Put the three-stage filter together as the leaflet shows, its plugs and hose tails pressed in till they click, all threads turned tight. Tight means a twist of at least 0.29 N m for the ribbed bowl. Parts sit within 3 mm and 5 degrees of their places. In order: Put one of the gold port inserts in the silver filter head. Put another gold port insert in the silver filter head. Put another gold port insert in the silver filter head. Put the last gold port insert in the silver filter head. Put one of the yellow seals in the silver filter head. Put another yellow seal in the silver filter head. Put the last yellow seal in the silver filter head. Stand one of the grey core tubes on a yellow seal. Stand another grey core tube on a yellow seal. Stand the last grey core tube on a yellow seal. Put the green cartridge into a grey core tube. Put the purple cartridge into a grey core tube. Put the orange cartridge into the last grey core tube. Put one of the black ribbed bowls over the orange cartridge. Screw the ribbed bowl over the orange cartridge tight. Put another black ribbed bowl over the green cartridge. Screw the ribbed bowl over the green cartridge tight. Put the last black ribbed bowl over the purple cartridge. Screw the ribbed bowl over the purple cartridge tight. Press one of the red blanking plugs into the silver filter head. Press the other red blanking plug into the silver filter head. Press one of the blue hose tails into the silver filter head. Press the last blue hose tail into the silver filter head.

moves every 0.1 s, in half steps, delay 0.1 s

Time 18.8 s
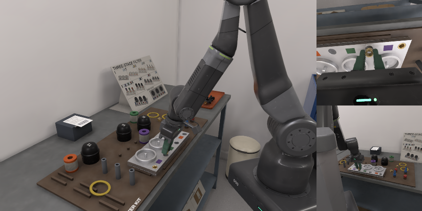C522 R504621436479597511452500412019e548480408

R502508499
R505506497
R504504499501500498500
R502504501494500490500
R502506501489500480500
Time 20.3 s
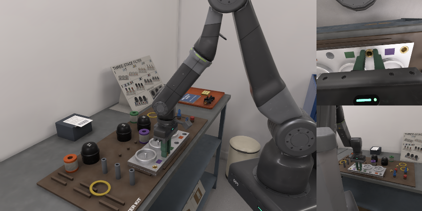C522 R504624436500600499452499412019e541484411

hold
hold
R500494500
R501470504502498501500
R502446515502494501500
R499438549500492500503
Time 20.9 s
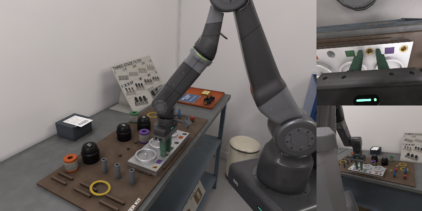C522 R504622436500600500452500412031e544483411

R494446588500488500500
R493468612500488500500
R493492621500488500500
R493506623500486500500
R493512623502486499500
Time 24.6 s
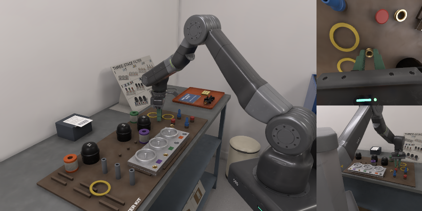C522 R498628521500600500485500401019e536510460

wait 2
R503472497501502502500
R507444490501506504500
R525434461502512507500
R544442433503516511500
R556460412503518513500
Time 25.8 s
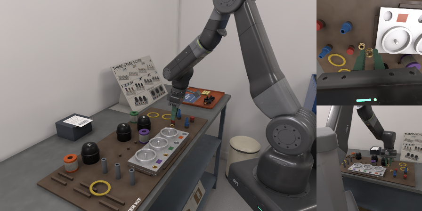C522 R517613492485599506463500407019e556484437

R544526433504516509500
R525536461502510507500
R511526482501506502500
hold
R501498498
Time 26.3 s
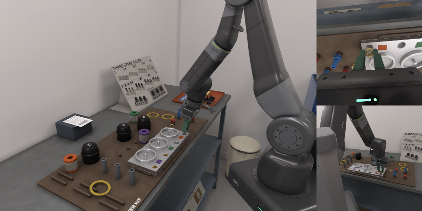C522 R527620476479597511451500413019e559480431

hold
hold
R501504498
R501510498
R501510498
R501508498
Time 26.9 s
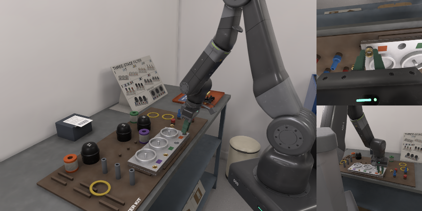C522 R527621476479597512451500413019e558481432

R503506497
R503504497
R501504498494500490500
R501506498487500480500
R501506498485500473500
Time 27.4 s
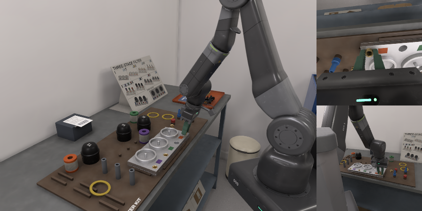C522 R527623476482598510451500413019e556482433

R501504498487500473500
R501502498492500483500
hold
hold
R501498498500500500512
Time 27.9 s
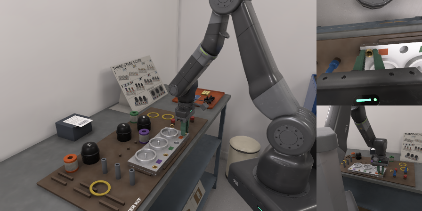C522 R527624476500600500451500413019e551485436

hold
hold
hold
R500494500
R500474500500504500500
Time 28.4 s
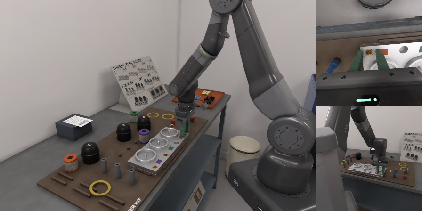C522 R527624476500600500451500413031e551485435

R500450500500508500500
R499420504500514500500
R497400512500520500503
R488398528500522500500
R477410545500524500500
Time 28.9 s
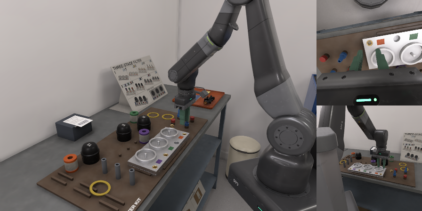C522 R526607478500600500443500418031e561478428

R466446569500524500500
R458490582500522500500
R462542575498522499500
R472578556500524500500
R481600536502524501500
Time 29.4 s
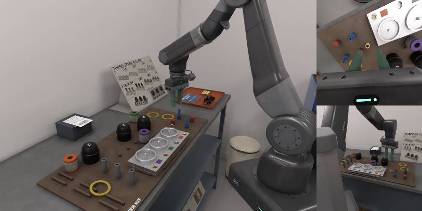C522 R517599496500600499426500433034e557482436

R489602518502522501500
R496586505500518500500
R500562500502512501500
R502534499501506502500
hold
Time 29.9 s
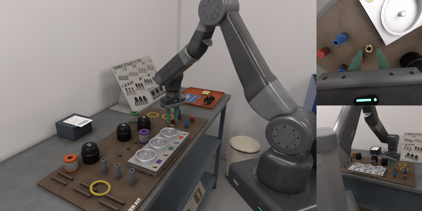C522 R514622502500600500415500448034e545495448

hold
hold
R500510500
R502520501
R502518501
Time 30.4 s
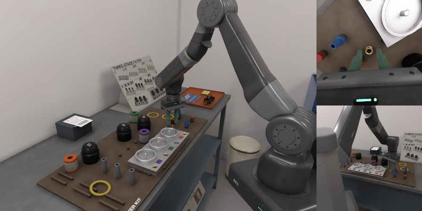C522 R514625501500600500414499448034e545496449

R501510498
hold
hold
R502498499500500500476
hold
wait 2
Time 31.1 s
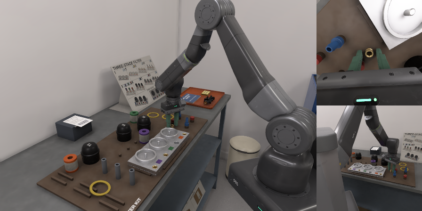C522 R514628502500600500414500448034e544497450

hold
hold
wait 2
R501470496502496501500
R502440486506490502500
R504432447509480505500
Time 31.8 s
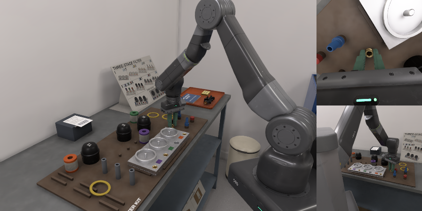C522 R514625502499600500415500447019e545496449

R506444410510470509500
R509464388511464511500
R509484380511464511500
R507498377509464511500
R508510382509466513500
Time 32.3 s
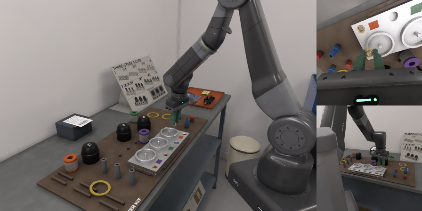C522 R515613478490599509433500426019e555481428

R506526412507472510500
R503538447504480507500
R501528475501488504500
hold
hold
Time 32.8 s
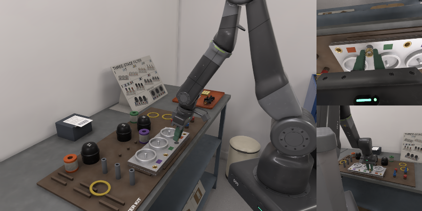C522 R516620458480597512452500412019e554479420

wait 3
R501500498
hold
hold
R502500501
hold
hold
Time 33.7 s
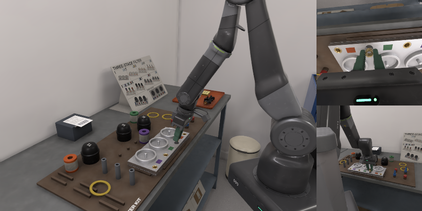C522 R516620458479597512452500412019e554479420

R501504498
R501510498
R501510498
R503508497
R505506497
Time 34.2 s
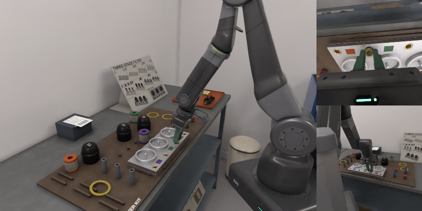C522 R516622458479597511452500412019e552480421

R505504497498500499500
R502504499494500490500
R500504500489500480500
R500506500487500473500
R500506500487500473500
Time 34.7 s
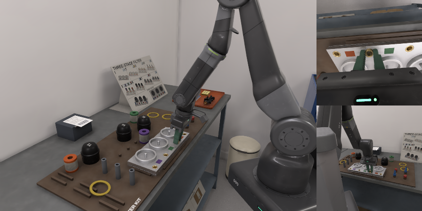C522 R517623458487599507452500412019e550482423

R500502500490500483500
hold
hold
R501498498502500501512
hold
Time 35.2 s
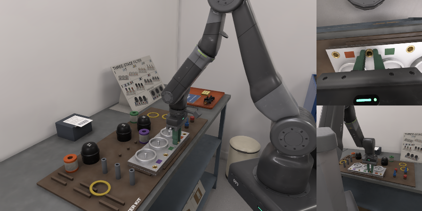C522 R516624458500600500452499412019e546484425

hold
hold
R502496499
R501476502
R501452511500500500488
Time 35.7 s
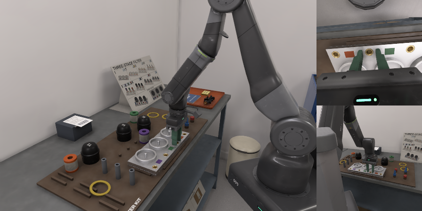C522 R516624458500600500452500412031e546484424

R499440539
R495444571
R492466595
R491488607
R491504612
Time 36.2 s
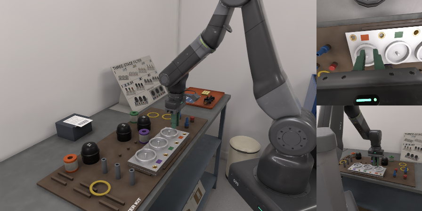C522 R515611472500600500452500412019e554481427

R492510610
R492512610
R490512609
R490512609
R493514608
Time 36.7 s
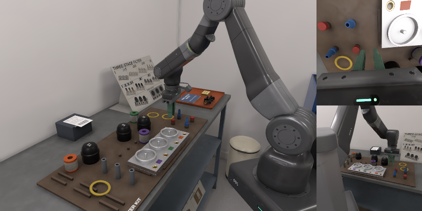C522 R512614504500600499452499412019e548492446

R493522606
R491528597
R495536569
R498540537
R498526514
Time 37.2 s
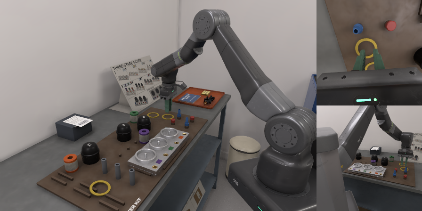C522 R510621531500600499452499412019e544507464

hold
hold
hold
hold
hold
R501516496
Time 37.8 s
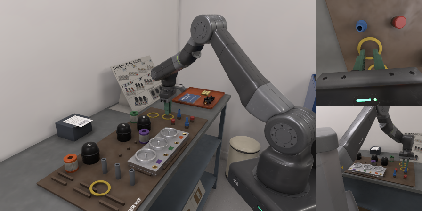C522 R510624533500600500452500412019e543510466

R501530496
R501526498
R501512498500500500512
hold
hold
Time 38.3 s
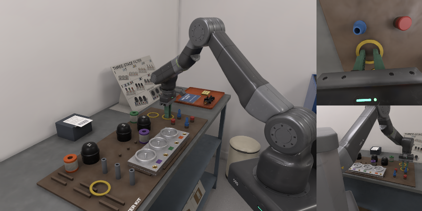C522 R510630532500600500452500412019e542513467

R501498498
hold
hold
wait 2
R501474496
R500450492
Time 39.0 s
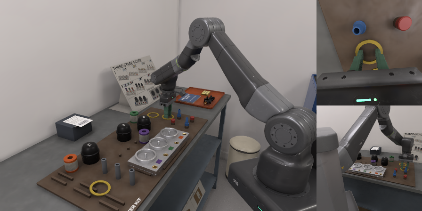C522 R510630532500600500452500412029e542513467

R501432467
R501428438
R502440413
R501458399
R499470392
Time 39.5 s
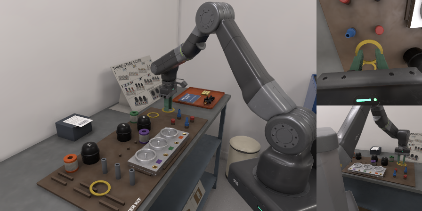C522 R510614520500600500452500412029e546499455

R500476390
R500482390
R500492390
R501512394
R501532407
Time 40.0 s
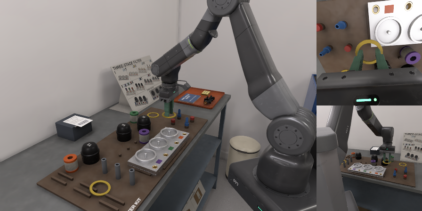C522 R509608490500600500452500412029e550486436

R500546440
R500548471
R501530490
hold
hold
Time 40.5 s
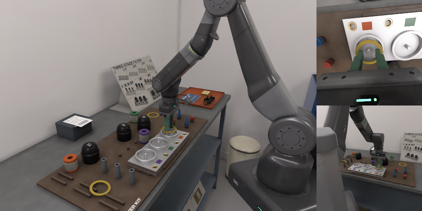C522 R509619476500600500452500412029e546487432

hold
hold
R502506501
R502512501
R501514498
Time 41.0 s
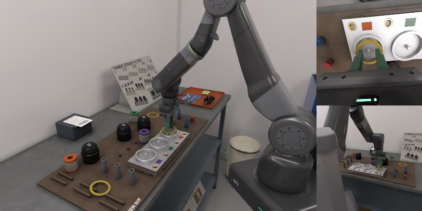C522 R509619476500600500452500412029e546487432

R501514498
R501514498
R501514498
R501508498
R502504499
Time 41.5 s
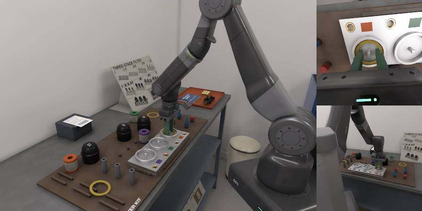C522 R509623476500600500452500412029e543489434

hold
hold
R500498500
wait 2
R501498498500500500490
R501498498500500500490
R502500499502500501490
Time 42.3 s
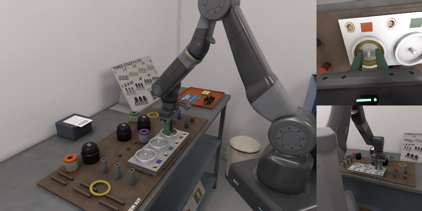C522 R509624476500600500452500412029e543490434

hold
R501498498
hold
R502494499
R502472499
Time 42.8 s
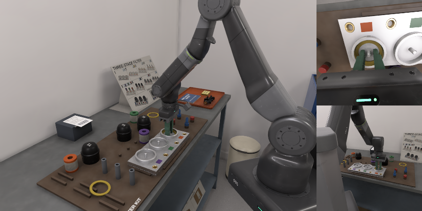C522 R509624476500600500452500412019e542490434

R501450504
R490440535
R479444569
R470472593
R466500605
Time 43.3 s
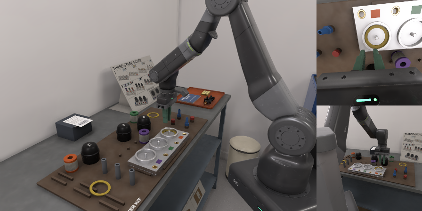C522 R506611487500600500452500412019e548487434

R465516609
R466520607
R466520607
R467520609
R468522607
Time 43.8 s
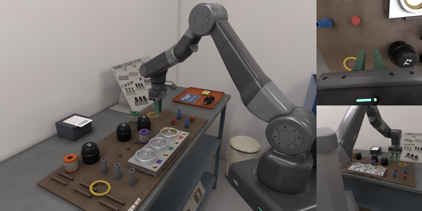C522 R496616517500600500452500412019e539502452

R467526601
R476530576
R485532546
R495520519
R499506504
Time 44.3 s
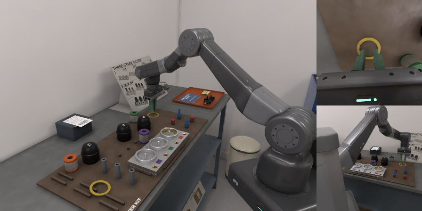C522 R489624538500600500452500412019e533522467

hold
hold
R502516499
R503530497
R503526497
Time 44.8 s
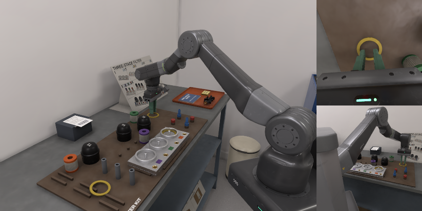C522 R489627538500600500452500412019e532523468

R501512498500500500512
hold
hold
hold
hold
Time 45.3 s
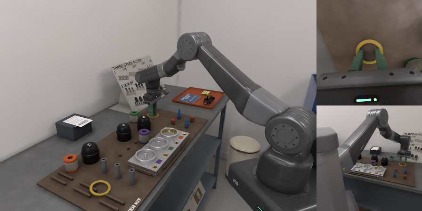C522 R489630538500600500452500412029e531525469

hold
hold
hold
R502498499
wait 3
R503472497
R503444490
R505424468
R507420440
R510432413
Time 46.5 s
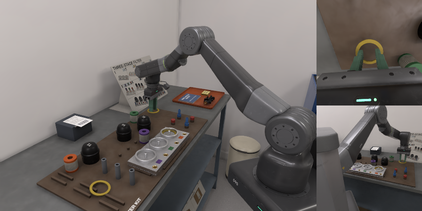C522 R490620535500600500452500412029e534518465

R511456395
R511474387
R512484385
R514488383
R514488383
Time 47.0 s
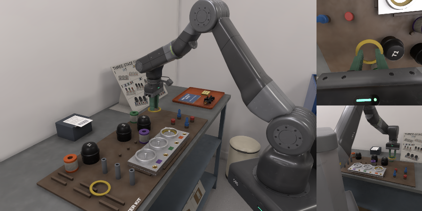C522 R492608507500600501452501412029e540497446

R512488383
R512490383
R512494383
R514502385
R512522391
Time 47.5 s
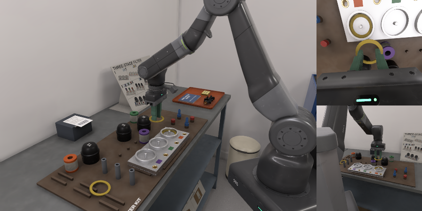C522 R495606475500600501452501412029e546485427

R510542405
R507552438
R504550470
R503530490
hold
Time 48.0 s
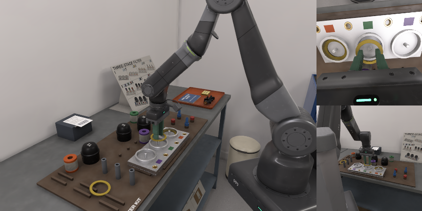C522 R497617454500600501452501412029e542485419

R502498499
hold
R502500499
R500506500
R500512500
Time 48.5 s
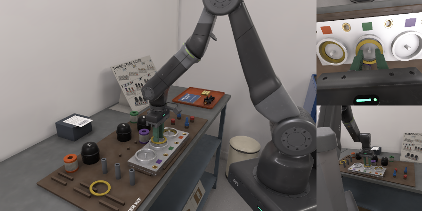C522 R497619454500600500452500412029e541486420

R502514499
R502514499
R502514499
R502512499
R502508499
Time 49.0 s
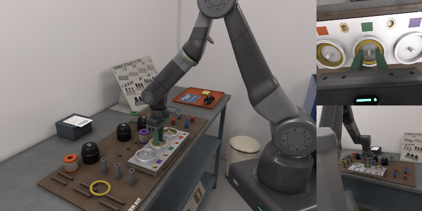C522 R497623454500600500452500412029e538488421

R502504499
hold
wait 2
R501498498499500502490
R501498498499500502490
R502498499500500500490
